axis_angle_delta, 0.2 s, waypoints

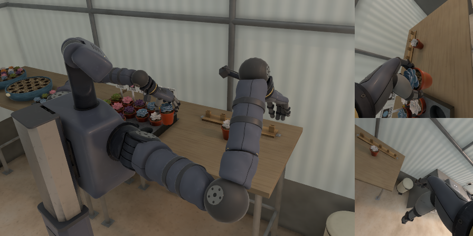R 364 -450 389, 0 0 -100, 100 0 0, 96, tips 15 -12 123, 21 106 124, 4 106 125, -13 107 122, -28 104 102. L 498 117 184, 17 22 -96, -79 61 0, 62, tips 15 -8 124, 24 -84 125, 6 -85 125, -10 -43 56, -22 -42 51. Base. Camera -381 -840 875, 61 62 -49, 69 -72 -6

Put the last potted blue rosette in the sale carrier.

right position: 0.0 0.0 0.0; thumb: 0.0 0.0 0.0
left position: -0.2 5.2 0.0; rotation: 0.83 0.45 -0.32 0.1; gripper: 4.7; thumb: 0.0 -1.3 -0.1; index: 0.0 0.7 -0.1; middle: 0.0 0.7 -0.1; ring: 0.0 0.0 0.0; little: 0.0 0.0 0.0
base: 0.0 0.0 0.0
